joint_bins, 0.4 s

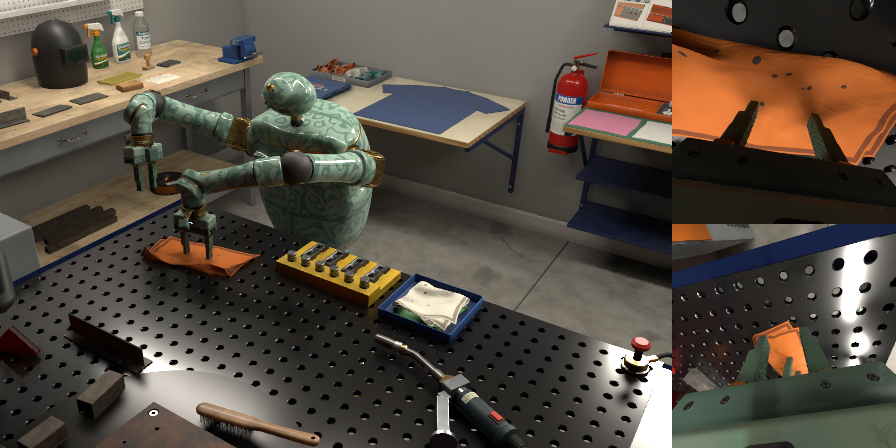R joints 143 60 -105 108 -102 104 -76, 524 -277 152, 17 17 -97, -99 0 -17, 40. L joints 127 -3 -114 70 144 -89 103, 562 -48 19, 0 -1 -100, 21 -98 1, 64. Torso joints 170. Base. Camera 1786 1235 1026, -74 -49 -47, -56 83 1

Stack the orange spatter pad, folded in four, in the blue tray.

128 128 128 128 128 128 128 92 127 128 127 129 126 130 128 148 128 128 128 128
